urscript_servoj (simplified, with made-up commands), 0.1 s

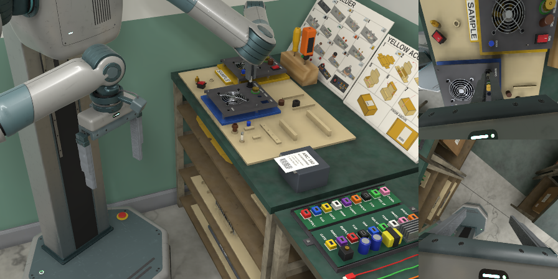R joints 67 49 -68 129 -100 102 -104, 467 -232 300, 0 0 -100, 0 -100 0, 128. L joints 58 16 112 108 -56 -89 -153, 210 661 95, 0 0 -100, 38 92 0, 11. Torso joints 840. Base. Camera 1230 -819 1027, -52 64 -57, 77 64 1
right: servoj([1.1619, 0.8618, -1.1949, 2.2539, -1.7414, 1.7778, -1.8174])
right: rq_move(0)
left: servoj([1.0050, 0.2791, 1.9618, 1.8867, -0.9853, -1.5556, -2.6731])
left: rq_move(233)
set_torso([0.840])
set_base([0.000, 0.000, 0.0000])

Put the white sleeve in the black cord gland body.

right: servoj([1.1591, 0.8620, -1.1964, 2.2533, -1.7451, 1.7759, -1.8186])
left: servoj([1.0065, 0.2824, 1.9774, 1.8782, -0.9827, -1.5388, -2.6769])
left: rq_move(240)
set_torso([0.841])
